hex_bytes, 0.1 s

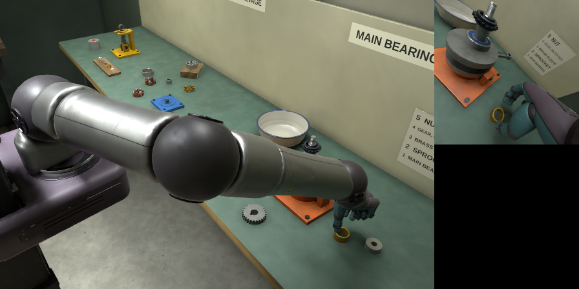R 294 634 576, 0 100 0, 68 0 73, 42, tips 15 18 124, 24 75 125, 6 75 125, -10 40 67, -22 39 60. Base. Camera 692, 0 58 81, 100 1 0

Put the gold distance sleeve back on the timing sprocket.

7FE7FE807800800800918800800800800800800800800800800800800800800800800800800
